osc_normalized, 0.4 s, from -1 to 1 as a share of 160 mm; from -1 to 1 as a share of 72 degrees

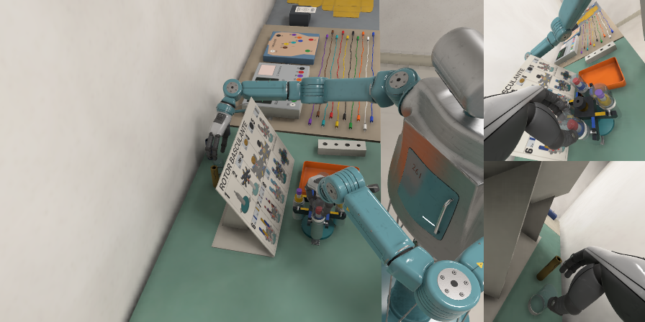R 599 -473 88, 22 22 -95, 69 65 31, 50, tips 15 14 124, 24 80 125, 6 79 125. L 424 -68 167, -1 -2 -100, -6 100 -2, 30, tips 15 -25 124, 24 -70 125, 6 -69 125. Base. Camera 816 563 1020, -20 -70 -68, -94 33 -6

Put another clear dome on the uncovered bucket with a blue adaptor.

[0.000, 0.000, 0.000, 0.000, 0.000, 0.000, -0.05, 0.000, 0.000, 0.000, 0.000, 0.000, 0.000, 0.000, 0.000, 0.000, 0.005, -0.001, -0.017, 0.003, 0.007, 0.000, 0.69, 0.000, 0.000, 0.000, 0.000, 0.000, 0.000, 0.000, 0.000, 0.000, 0.000, 0.000, 0.000]
